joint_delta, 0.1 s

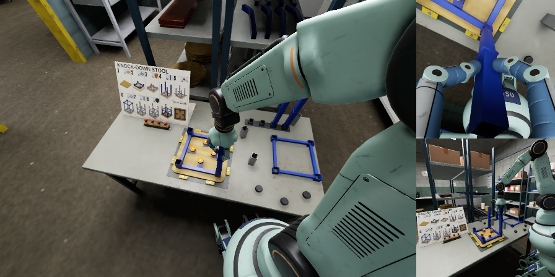R joints -15 2 129 -2 43 132, 307 87 262, -4 0 -100, -44 -90 2, 20, tips 0 -15 145, 17 9 146, -17 10 146. Torso joints 267. Base. Camera 41 195 783, 54 -12 -84, -21 -98 0

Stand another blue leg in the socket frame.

R501524512499464500485t500510495i482494491m518494491 B500500500
